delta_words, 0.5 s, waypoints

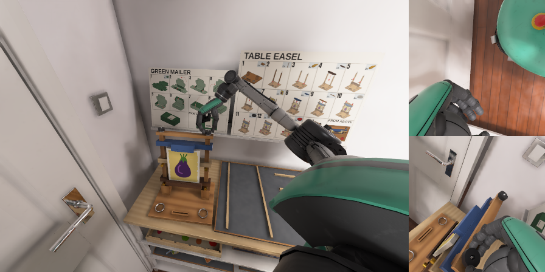R 21 290 510, 6 98 -18, -100 7 0, 20, tips 14 30 124, 24 67 125, 6 64 125, -10 40 62, -21 39 56. L -288 968 -307, 27 72 -65, 51 -67 -54, 25, tips 15 -27 124, 21 -67 126, 4 -66 125, -12 -68 122, -27 -70 109. Base. Head -36 31. Camera 1451, 1 53 85, 100 -1 0

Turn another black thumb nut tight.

R right 0 tipnear 1 cw 57 tipright 10 close 15t504519494i499492497m500492497r500500496l499501496 L near 1 open 1t500500500i500500499m500501500l500499500 B500500500 E500500
